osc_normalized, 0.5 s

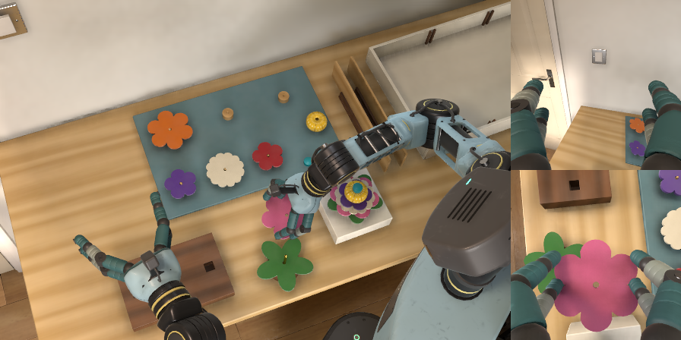R 411 -54 122, 30 33 -89, 76 -65 2, 75, tips 19 -46 131, 19 46 131, -19 48 131, -19 -48 131. L 538 246 472, 93 -37 -7, -37 -93 -1, 112, tips 19 66 131, 19 -66 131, -19 -66 131, -19 66 131. Base. Camera 150 486 1476, 24 -39 -89, -82 -56 3

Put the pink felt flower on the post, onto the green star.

[-0.199, 0.294, -0.143, -0.010, 0.024, 0.169, -0.36, 0.000, 0.000, 0.000, 0.000, 0.000, 0.000, 0.000, -0.014, -0.008, 0.000, 0.014, -0.008, 0.000, 0.005, -0.001, 0.000, 0.000, 0.000, -1.00, 0.000, 0.000, 0.000, 0.000, 0.000, 0.000, 0.000, 0.000, 0.000, 0.000, 0.000, 0.000, 0.000, 0.000, 0.000]
